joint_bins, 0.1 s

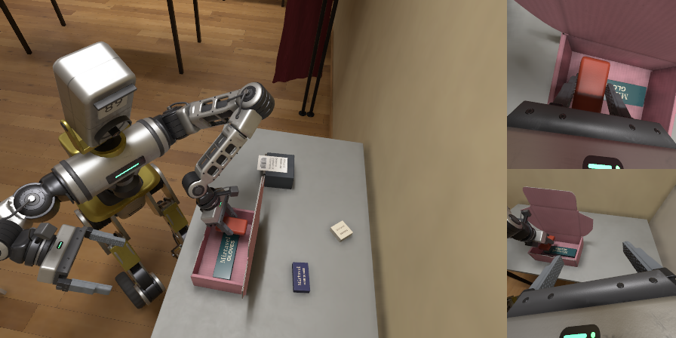R joints 60 85 -21 143 -80 56 8, 353 -170 327, 65 60 -46, 74 -63 23, 110. L joints 126 28 -129 137 -103 75 139, 359 166 93, 40 27 -88, 57 -82 0, 53. Torso joints 318. Base. Camera 742 -166 977, -43 48 -77, 72 70 3

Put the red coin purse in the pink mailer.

127 130 128 129 128 126 127 255 117 129 130 127 119 133 130 118 129 128 128 128
